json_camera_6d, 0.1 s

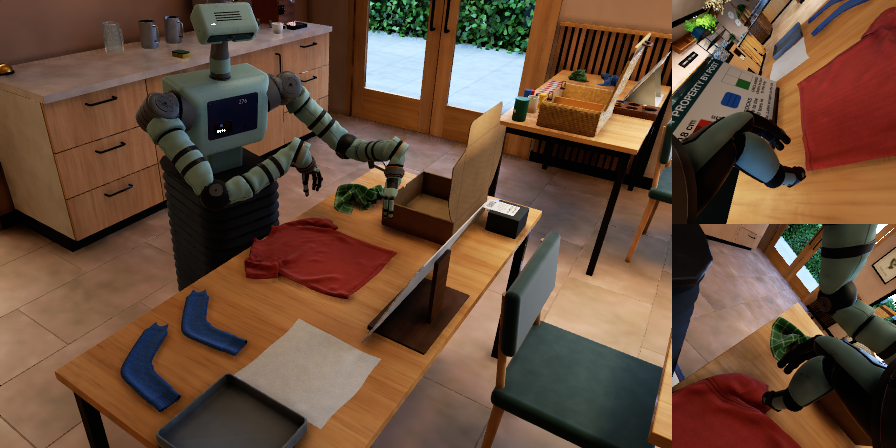R -84 -115 1835, -3 87 50, 50 -42 75, 37, tips 13 15 105, 18 64 105, 4 64 105. L 165 -36 1735, -3 87 50, 9 -49 87, 36, tips 13 -15 104, 18 -63 105, 3 -64 105. Base. Camera 968, 2 -87 -50
{"right": {"position": [-0.084, -0.115, 1.835], "rotation": [-0.863, -0.273, 0.426, 0.505, -0.420, 0.754], "gripper": 0.037, "thumb": [0.013, 0.015, 0.105], "index": [0.018, 0.064, 0.105], "middle": [0.004, 0.064, 0.105]}, "left": {"position": [0.165, -0.036, 1.735], "rotation": [-0.996, -0.067, 0.063, 0.088, -0.494, 0.865], "gripper": 0.036, "thumb": [0.013, -0.015, 0.104], "index": [0.018, -0.063, 0.105], "middle": [0.003, -0.064, 0.105]}, "base": [0.000, 0.000, 0.000]}

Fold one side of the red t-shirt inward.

{"right": {"position": [-0.086, -0.115, 1.833], "rotation": [-0.863, -0.273, 0.426, 0.505, -0.421, 0.753], "gripper": 0.037, "thumb": [0.013, 0.014, 0.105], "index": [0.018, 0.063, 0.105], "middle": [0.004, 0.065, 0.105]}, "left": {"position": [0.164, -0.036, 1.733], "rotation": [-0.996, -0.066, 0.064, 0.088, -0.495, 0.864], "gripper": 0.036, "thumb": [0.013, -0.015, 0.104], "index": [0.018, -0.063, 0.106], "middle": [0.003, -0.064, 0.105]}, "base": [0.006, 0.016, -0.057]}
